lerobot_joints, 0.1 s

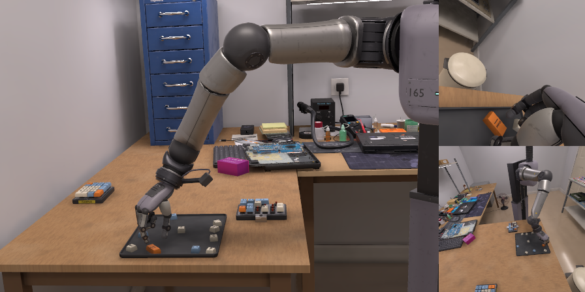R joints 97 17 -39 86 -54 50 55, 454 -443 38, 0 0 -100, 100 -8 0, 18, tips 13 18 105, 13 61 105, 5 37 62, -8 34 55. Torso joints 807. Base. Camera 1040 461 464, -64 -74 -21, -75 66 -5
{"j1.pos": 96.8, "j2.pos": 16.7, "j3.pos": -39.3, "j4.pos": 85.7, "j5.pos": -54.3, "j6.pos": 50.0, "j7.pos": 54.8, "grip.pos": 23, "thumb_x.pos": 12.6, "thumb_y.pos": 17.8, "thumb_z.pos": 104.7, "index_x.pos": 12.7, "index_y.pos": 60.6, "index_z.pos": 105.3, "middle_x.pos": 5.4, "middle_y.pos": 36.8, "middle_z.pos": 61.9, "ring_x.pos": -8.2, "ring_y.pos": 34.0, "ring_z.pos": 55.0, "t1.pos": 806.6, "forward.pos": 0.0, "left.pos": 0.0, "turn_left.pos": 0.0}

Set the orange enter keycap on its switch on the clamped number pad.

{"j1.pos": 95.7, "j2.pos": 15.7, "j3.pos": -39.2, "j4.pos": 84.1, "j5.pos": -53.1, "j6.pos": 48.2, "j7.pos": 57.5, "grip.pos": 23, "thumb_x.pos": 12.5, "thumb_y.pos": 17.9, "thumb_z.pos": 104.7, "index_x.pos": 11.9, "index_y.pos": 60.8, "index_z.pos": 105.4, "middle_x.pos": 5.4, "middle_y.pos": 37.0, "middle_z.pos": 61.5, "ring_x.pos": -8.2, "ring_y.pos": 33.9, "ring_z.pos": 54.3, "t1.pos": 805.6, "forward.pos": 0.0, "left.pos": 0.0, "turn_left.pos": 0.0}
